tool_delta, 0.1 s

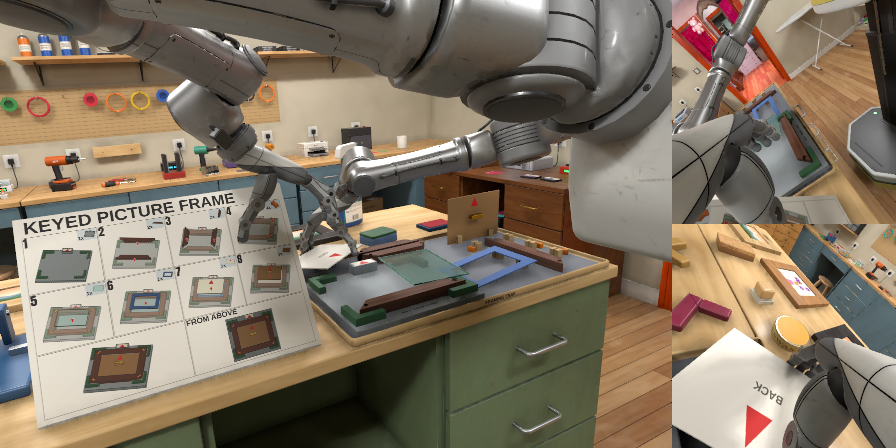R -43 362 1053, 7 99 -9, -86 10 50, 104, tips 8 -19 128, 25 121 130, 7 120 132, -11 121 127. L -87 198 696, 0 100 0, -90 0 -43, 104, tips 7 24 126, 25 -126 126, 7 -127 126, -11 -127 123. Base. Camera 1266, -2 26 96, 100 7 0

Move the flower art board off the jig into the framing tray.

R495514504496499483500t500520505i499487504m500494501r500496501 L500500500500500500499t500501500i501500499m500500500r500499500 B500500500
